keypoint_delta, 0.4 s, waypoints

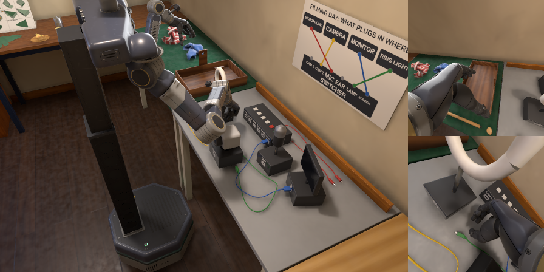R 97 920 1171, -20 98 -8, 72 20 66, 19, tips 15 30 124, 24 64 126, 6 64 125, -10 40 66, -22 39 59. L -95 650 1513, 36 91 -21, -51 0 -86, 96, tips 15 12 123, 21 -106 124, 4 -106 125, -13 -107 122, -28 -104 102. Base. Camera 1011, -1 67 75, 100 1 0

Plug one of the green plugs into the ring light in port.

R497564497496498494503500500t500500500i500500500m500500500r500500499l500500499 L500500500 B500500500
